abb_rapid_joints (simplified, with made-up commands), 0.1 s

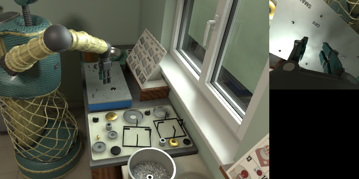R joints 127 23 60 126 -68 -60 43, 526 30 149, 0 2 -100, -70 72 2, 49. Torso joints 555. Base. Camera 982 -1243 1006, -16 81 -57, 97 23 5
MoveAbsJ [126.6,23.4,59.7,125.7,-67.8,-60.2,43.2], v10, fine, tool0;
g_MoveTo 48.5;
Set_torso [554.7];
Set_base [0.0,0.0,0.0];

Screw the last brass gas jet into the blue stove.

MoveAbsJ [126.0,30.9,57.7,127.4,-70.9,-62.8,27.5], v400, fine, tool0;
